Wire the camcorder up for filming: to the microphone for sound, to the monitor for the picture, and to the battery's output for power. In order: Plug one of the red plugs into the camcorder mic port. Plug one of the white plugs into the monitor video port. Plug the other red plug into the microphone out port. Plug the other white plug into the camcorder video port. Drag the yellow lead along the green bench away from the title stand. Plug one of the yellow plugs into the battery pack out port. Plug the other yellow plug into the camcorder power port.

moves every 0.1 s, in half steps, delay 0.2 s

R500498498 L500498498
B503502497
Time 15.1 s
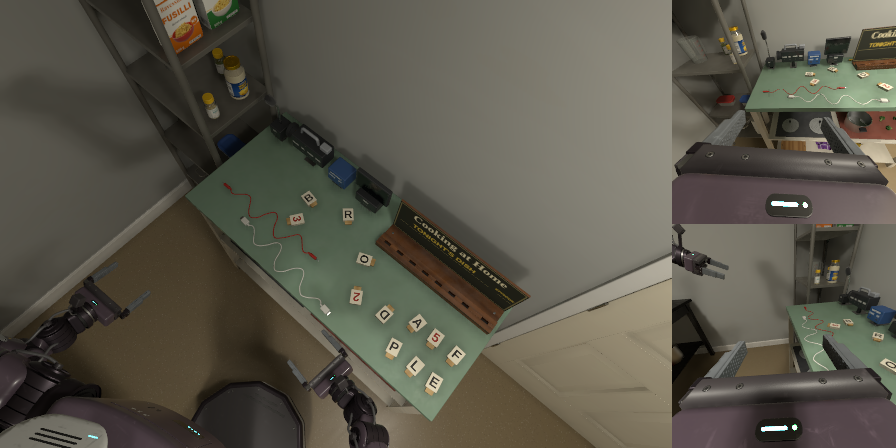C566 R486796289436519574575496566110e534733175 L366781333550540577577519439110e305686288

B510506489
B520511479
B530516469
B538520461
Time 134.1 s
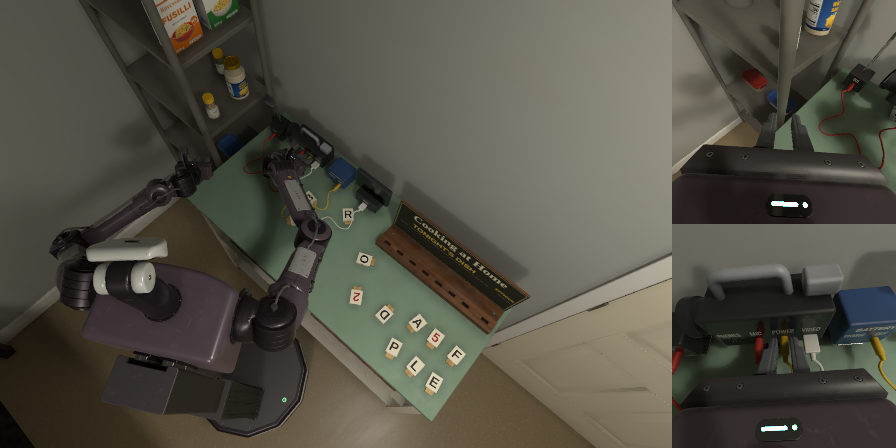C566 R481834467551563558575500434022e490771358 L390814452502559581600500498020e316786354

R501494494 L502498498500500500540
R486472478 L502498498500500500540
R469450458 L501498496500500500540
R459438450 L501496496500500500540
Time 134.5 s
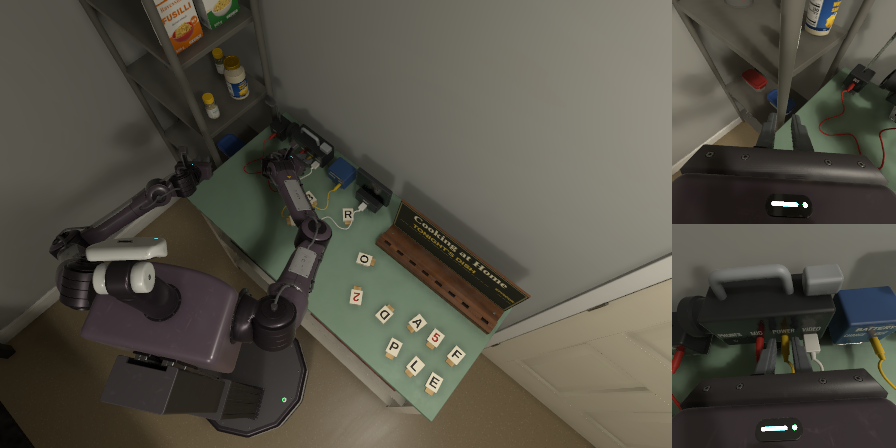C566 R481834466552563558575499434022e490771358 L390814452502559581600500498020e316786354

R457436446500500500540 L501496496500500500540
R454436443500500500540 L500498498500500500540
R452436441500500500540 L500498500500500500540
R450436439500502500540 L500498498502500500540
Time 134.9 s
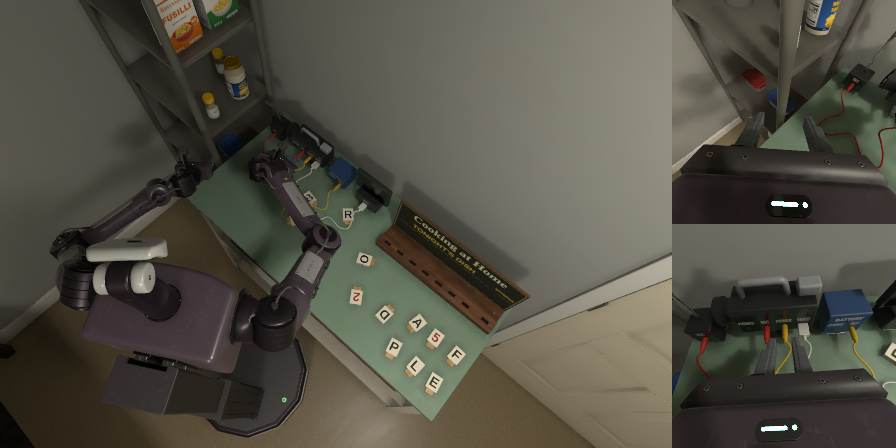C566 R472820456551563559575500434022e496774355 L390814452502559581600500497060e316787354

R452438441500502500540 L502498498502500500540
R470460462500500500540 L502498498500500500534
R492486485500500500540
R502500498498500500529
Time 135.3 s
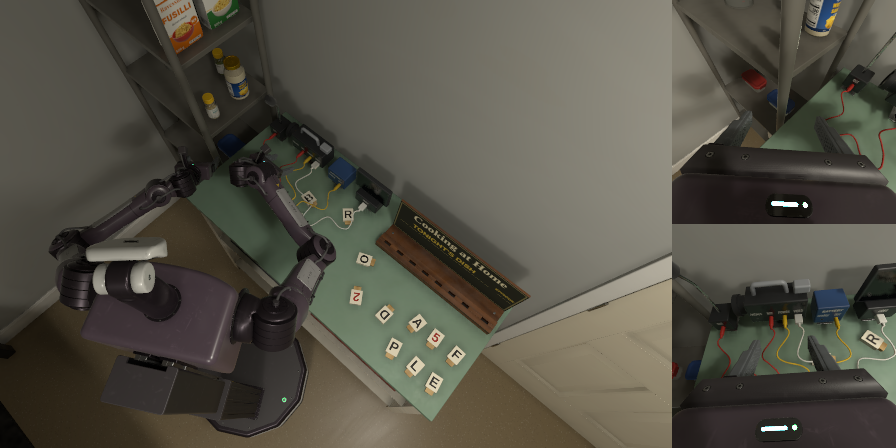C566 R461807444551563559575501434074e493783350 L390814452502559581600500497097e316786354

hold
R501498496
hold
hold
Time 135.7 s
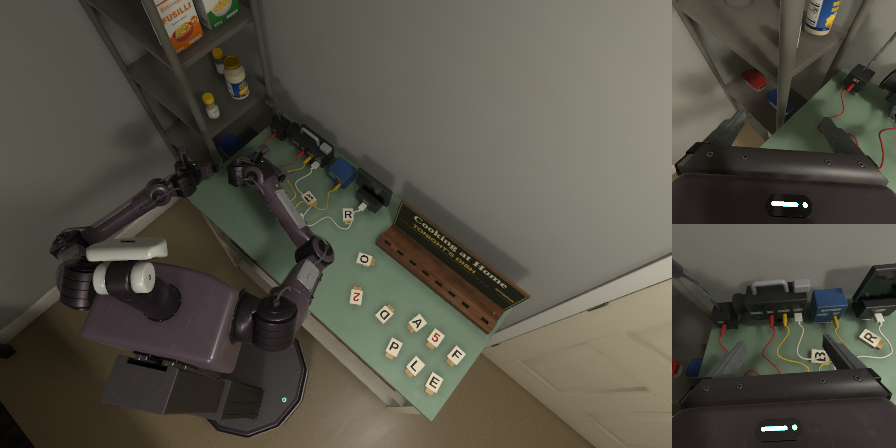C566 R461807444551564558575500434110e491784350 L390814452502559581600500497110e316786354

hold
hold
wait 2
R504498497
L504496497
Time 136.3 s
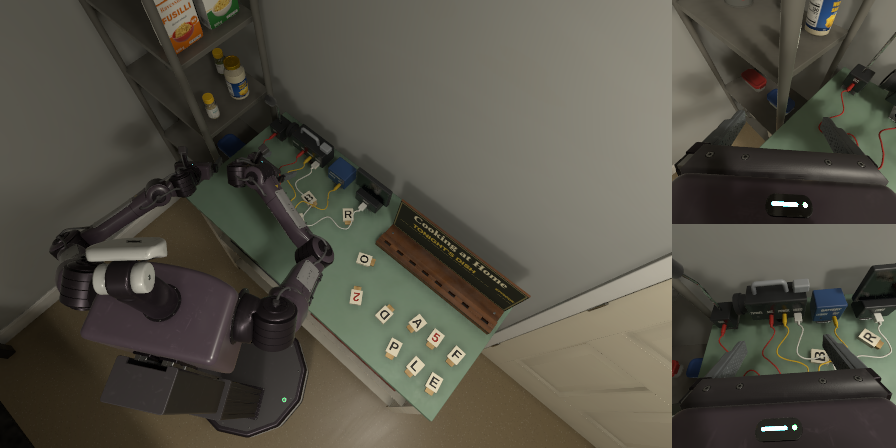C566 R461807443551564558575500434110e491784350 L390814452502559581600500497110e316786354

hold
hold
hold
hold
hold
